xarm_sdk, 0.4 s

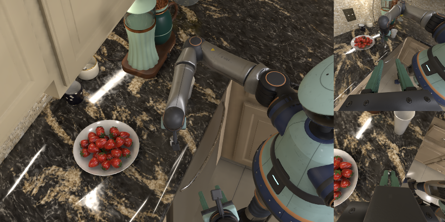R 339 -351 1033, -16 -43 -89, -93 37 -1, 7. L 379 24 1248, -17 -80 -57, -98 7 19, 36. Camera 664 500 2330, -20 -57 -80, -94 35 -2
right.set_servo_cartesian([338.9, -351.1, 1033.4, -179.5, -27.4, -112.0])
right.set_gripper_position(78)
left.set_servo_cartesian([379.4, 23.7, 1247.7, 161.5, -53.1, -79.2])
left.set_gripper_position(381)

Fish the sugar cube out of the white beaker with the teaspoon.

right.set_servo_cartesian([349.1, -308.6, 1033.8, -179.7, -26.7, -99.0])
right.set_gripper_position(0)
left.set_servo_cartesian([381.8, -10.5, 1155.8, 171.9, -52.1, -89.5])
